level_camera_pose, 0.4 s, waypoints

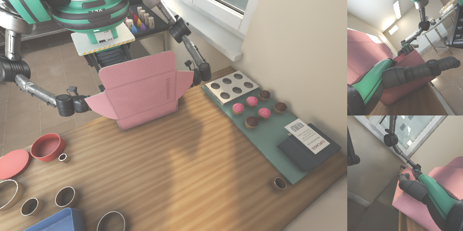R -224 535 458, 52 83 22, 72 -56 41, 0, tips 49 81 74, 19 30 87, 5 32 84, -9 28 86, -40 123 85. L -53 532 480, -53 81 -24, 74 58 33, 38, tips 120 -1 49, 23 -61 122, 5 -45 114, -11 -82 125, -38 -123 85. Base. Camera 1397, 0 81 59, 100 0 0
R444634365552583522572444541000t500500500i500500500m500500500r500500500l500500500 L487633370447581476574558533038t500500500i500500500m500500500r500500500l500500500 B500500500

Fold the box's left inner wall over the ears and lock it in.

R444638365552582525571443540000t499501500i500498498m500498498r500498497l501500500 L487633370446581476574559533024t500501501i497517493m501512488r498519496
